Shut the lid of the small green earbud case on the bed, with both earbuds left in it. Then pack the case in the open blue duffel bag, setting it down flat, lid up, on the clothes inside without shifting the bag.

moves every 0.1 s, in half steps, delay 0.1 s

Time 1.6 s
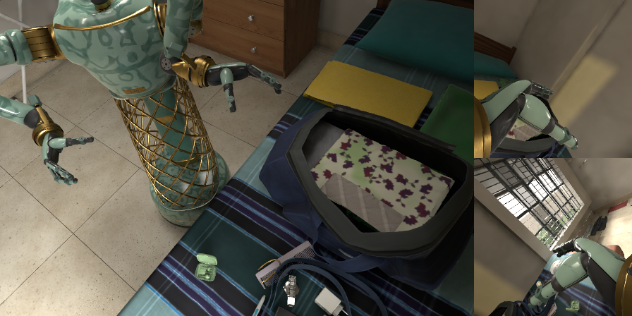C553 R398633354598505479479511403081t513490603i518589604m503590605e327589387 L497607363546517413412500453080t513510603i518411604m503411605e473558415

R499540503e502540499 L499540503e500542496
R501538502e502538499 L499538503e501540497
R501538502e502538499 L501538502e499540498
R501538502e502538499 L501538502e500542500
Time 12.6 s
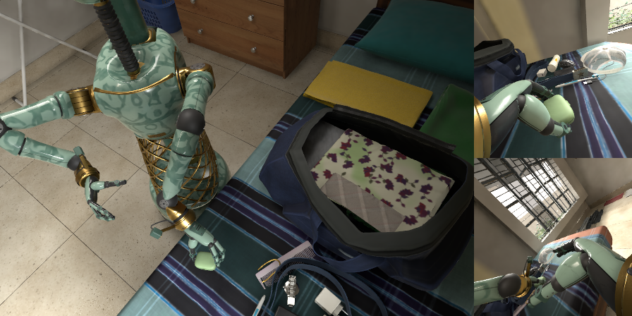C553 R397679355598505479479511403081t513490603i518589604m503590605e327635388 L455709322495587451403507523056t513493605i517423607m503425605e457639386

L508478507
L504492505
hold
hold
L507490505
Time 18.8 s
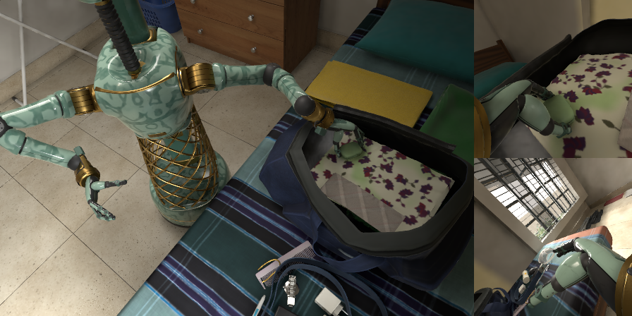C553 R398679354598506479479511403081t513490603i518589604m503590605e327635388 L562692391521587456406507468056t513493605i517422607m503425605e510668454

Lt500501500i500499500m500499500
Lt500502500i500498500m500498500
Lt500503500m500497500
Lt500504500m500496500
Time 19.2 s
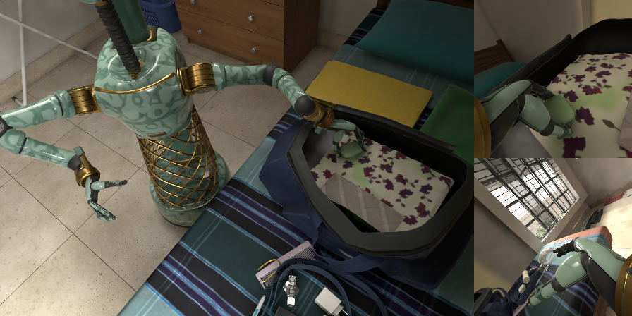C553 R398679354598506479479511403081t513490603i518589604m503590605e327635388 L562692391521587456406507468060t514495605i517420607m503423605e510668454

Lt500511500i500495499m500492500
Lt499509500i500493498m500494500
Li501493498
Li501494499
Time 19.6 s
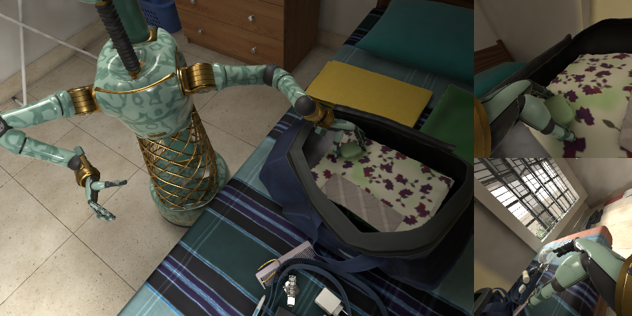C553 R398679354598506479479511403081t513490603i518589604m503590605e327635388 L562692391521587456406507468076t513505605i517416606m503416605e510668454

hold
L498488501
L498472501i500501501
L496446502i500503501
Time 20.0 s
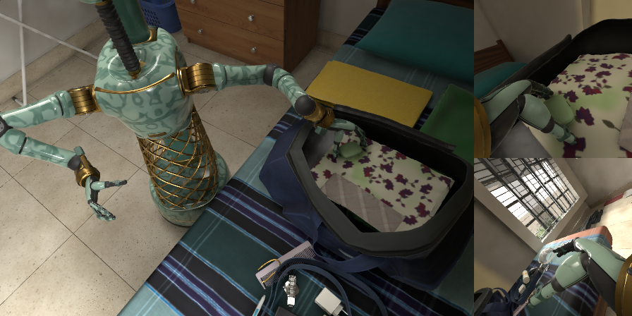C553 R398679354598506479479511403081t513490603i518589604m503590605e327635388 L562690391521587456406507468079t513506605i518412604m503416605e511667454

L493422503
L487406506
L478400510
L464404517
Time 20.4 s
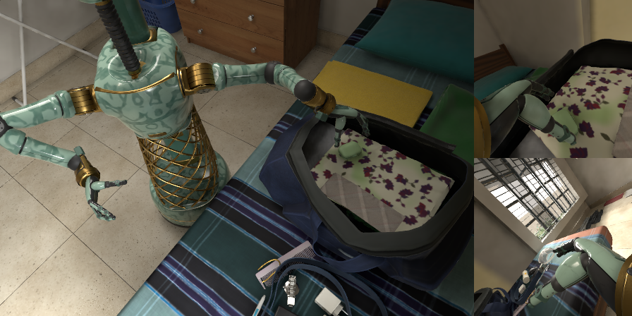C553 R398679354598506479479511403081t513490603i518589604m503590605e327635388 L561672392521587456406507468077t513506605i518415605m503416605e512661450

L453412523
L459434520
L469456515
L484478508
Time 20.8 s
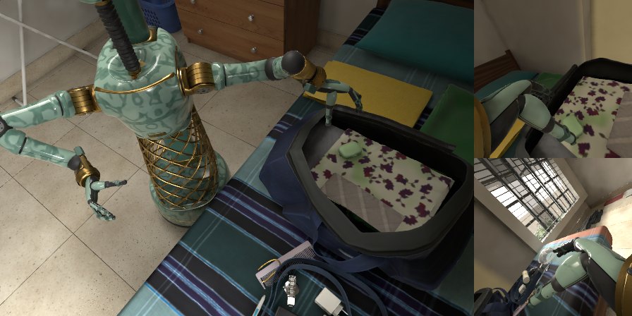C553 R398679355598505479479511403081t513490603i518589604m503590605e327635388 L552656396522587456406507468077t513506605i518415605m503416605e513657448

hold
hold
hold
hold
